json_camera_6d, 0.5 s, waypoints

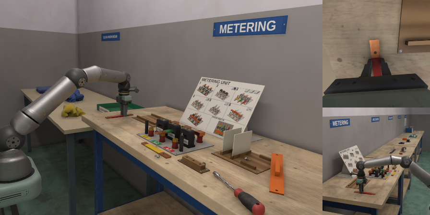R -233 41 1561, -4 98 21, 62 19 -76, 24. Base. Camera 385, 4 -98 -21
{"arm": {"position": [-0.233, 0.041, 1.561], "rotation": [0.786, -0.094, 0.611, 0.617, 0.188, -0.764], "gripper": 0.024}, "base": [0.000, 0.000, 0.000]}

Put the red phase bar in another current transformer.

{"arm": {"position": [-0.236, 0.011, 1.542], "rotation": [0.869, -0.065, 0.490, 0.493, 0.200, -0.847], "gripper": 0.001}, "base": [0.000, 0.000, 0.000]}
